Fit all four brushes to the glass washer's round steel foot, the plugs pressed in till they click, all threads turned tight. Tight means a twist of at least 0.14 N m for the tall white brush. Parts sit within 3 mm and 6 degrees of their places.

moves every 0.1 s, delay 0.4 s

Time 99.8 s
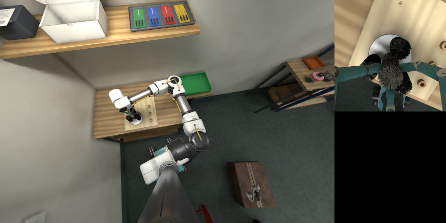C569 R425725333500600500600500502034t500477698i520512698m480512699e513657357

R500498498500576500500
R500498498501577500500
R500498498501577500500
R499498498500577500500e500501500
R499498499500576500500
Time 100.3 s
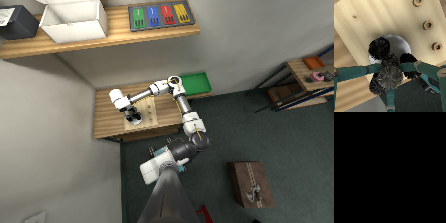C569 R425725333500600500559500420034t500477698i520512698m480513699e514657357

R499498499500576500500
R499498499500576500500
R499498499500577500500
R499498499500577499500t500535486i452473474m546471474e498502499
R500498498500577499500
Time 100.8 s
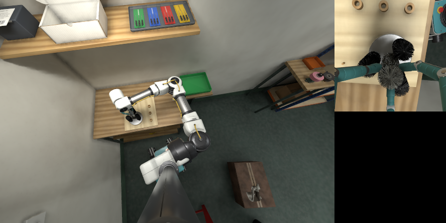C569 R425725333500600500464500407034t500477698i520512698m480513699e514659356

R499498498500577499500
R500498498501577500500
R500498499500576500500
R499498499500576500500t500536486i451474474m546471474e500502500
R499498499500576500500
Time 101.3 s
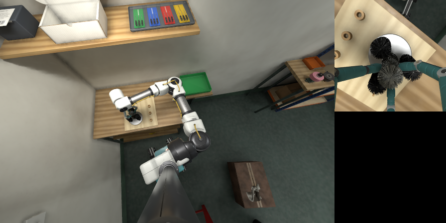C569 R425725333500600499402500481034t500477698i521511698m481513699e513660356

R499498499500577500500
R499498499500577500500
R500498499500577500500
R500498499500577500500e501503500
R500498499500575500500i452475474m546471474
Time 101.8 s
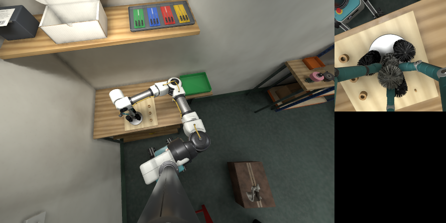C569 R425725333500600500431500573034t500477698i520512698m480512699e513661356

R500498499500570500500
R500498499500561500500t500527491i463480483m536477483
R500498499500542500500t500509498i487493496m513492496
R500498499500524500500t500499500i501500500m500501500
Rt500499500m499501500
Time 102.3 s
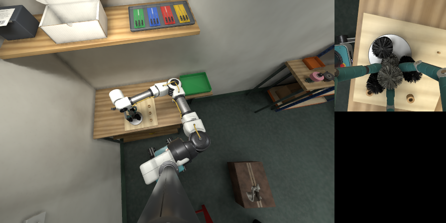C569 R425725333500600500525500597034t500477698i520512698m480512699e513663356

Rt500499500i501501500m499501500
Rt500499500i501501500m499500500
Rt500495500i505504500m495503500
Rt500493500m494503500
Rt500495500i504502500
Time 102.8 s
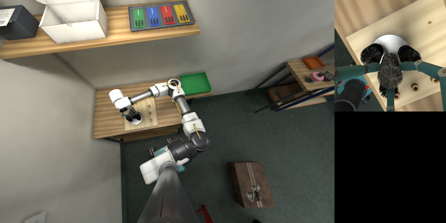C569 R425725333500600500572500569038t500474698i522512699m478514699e513664356

Rt500499501
R499499498500497500500t500500501
R499499498500484500500
R499499498500468500500
R500499499500450500500e501495501
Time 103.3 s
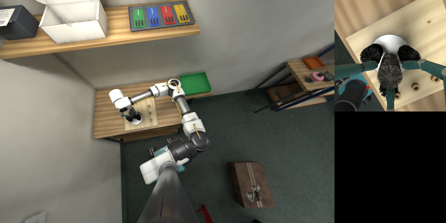C569 R425725334500600500573500569052t500467699i527516699m472517699e513664356

R500499499500437500500
R500499499500429500500
R499499498500426500500
R499499498500424500500
R499499499500424500500e501494501
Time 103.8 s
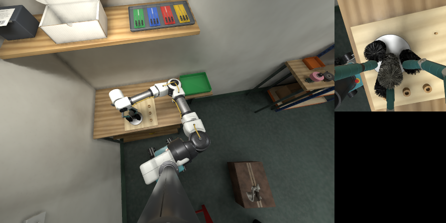C569 R425725333500600500546500589052t500467699i528516699m472517699e513664356

R500499499500424500500
R500499499500424500500
R500499499500423500500
R500499498500423500500
R499499498500423500500e502494501
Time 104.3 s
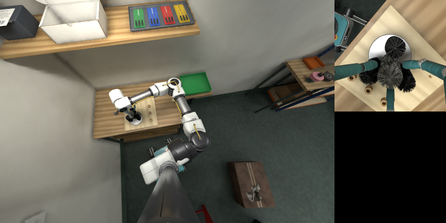C569 R425725333500600500452500588052t500467699i528516699m472517699e513662356

R499499498500424500500
R499499499500424500500
R500499499501424500500
R500499499501424500500
R500499499501423500500
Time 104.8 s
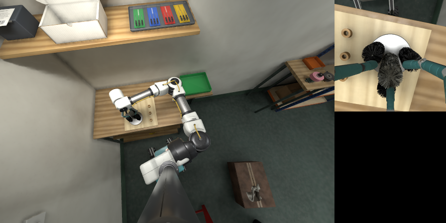C569 R425725333500600500400500506052t500467699i528516699m472517699e513661356

R500499498500423500500
R499499498500423500500e500497500
R499499498500424500500
R500499499500424500500
R500499499500424500500
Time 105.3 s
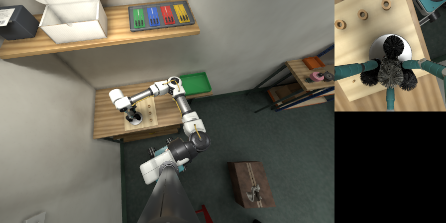C569 R425725333500600500441500419052t500467699i528516699m472517699e513659356

R500499499500423500500e502496501
R499499499500423500500
R499499499500423500500
R499499498500424500500
R500499498500425500500
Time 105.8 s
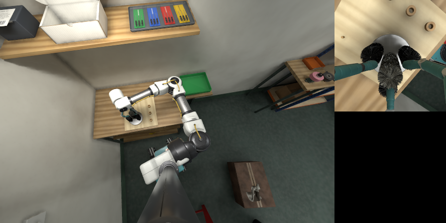C569 R425725333500600500537500407052t500467699i528516699m472517699e513659357

R500499498500431501500e502497501
R500499498500439501500
R500499499500458500500
R500499499500476500500
hold
